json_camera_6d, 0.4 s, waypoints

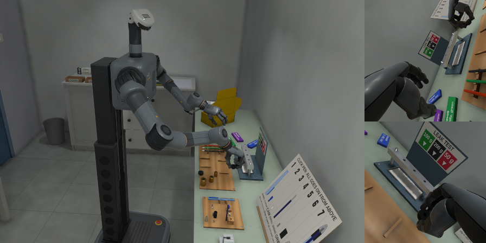R 269 230 1521, -4 91 41, 98 -4 18, 21, tips 17 27 123, 25 65 125, 6 63 124, -13 40 62. L 235 9 1823, 49 76 42, -71 8 69, 50, tips 17 -14 124, 27 -81 125, 6 -80 125, -13 -40 67. Base. Camera 897, 4 -91 -41
{"right": {"position": [0.269, 0.230, 1.521], "rotation": [-0.177, -0.405, 0.897, 0.984, -0.039, 0.177], "gripper": 0.021, "thumb": [0.017, 0.027, 0.123], "index": [0.025, 0.065, 0.125], "middle": [0.006, 0.063, 0.124], "ring": [-0.013, 0.040, 0.062]}, "left": {"position": [0.235, 0.009, 1.823], "rotation": [-0.495, 0.642, -0.585, -0.715, 0.081, 0.694], "gripper": 0.050, "thumb": [0.017, -0.014, 0.124], "index": [0.027, -0.081, 0.125], "middle": [0.006, -0.080, 0.125], "ring": [-0.013, -0.040, 0.067]}, "base": [0.000, 0.000, 0.000]}

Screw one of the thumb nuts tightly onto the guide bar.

{"right": {"position": [0.338, 0.193, 1.514], "rotation": [-0.273, -0.400, 0.875, 0.961, -0.078, 0.265], "gripper": 0.005, "thumb": [0.018, 0.040, 0.120], "index": [0.024, 0.058, 0.123], "middle": [0.006, 0.059, 0.123], "ring": [-0.013, 0.041, 0.057]}, "left": {"position": [0.235, 0.010, 1.824], "rotation": [-0.493, 0.642, -0.587, -0.718, 0.081, 0.691], "gripper": 0.043, "thumb": [0.017, -0.015, 0.124], "index": [0.026, -0.078, 0.125], "middle": [0.006, -0.078, 0.125], "ring": [-0.013, -0.040, 0.066]}, "base": [0.000, 0.000, 0.001]}
